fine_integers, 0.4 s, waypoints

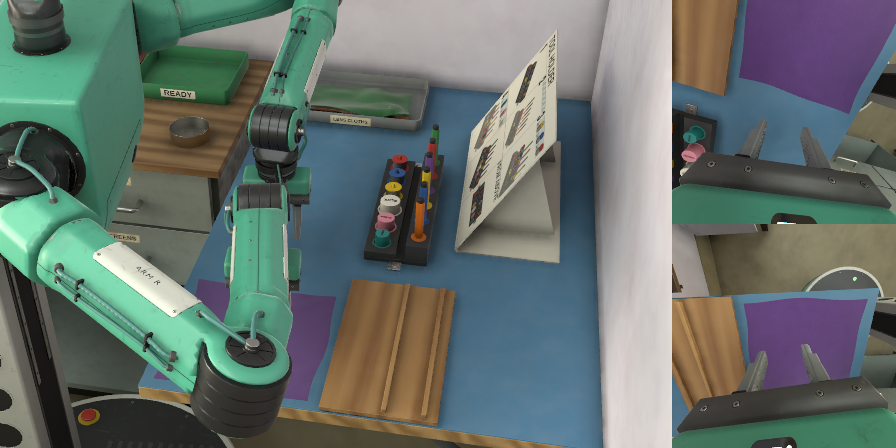R 371 -117 106, -1 0 -100, -100 0 1, 50. L 371 102 106, 0 0 -100, -100 0 0, 50. Base. Camera 540 -1257 1158, -4 80 -60, 100 5 0
37076,-11697,10612,22184,-22140,-17,4998,37050,10230,10633,-22242,22180,-19,5013,0,0,0

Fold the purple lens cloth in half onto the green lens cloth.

37051,-11647,10630,22181,-22135,3,4998,37022,10282,10636,-22246,22180,-43,5013,-716,-50,-1190
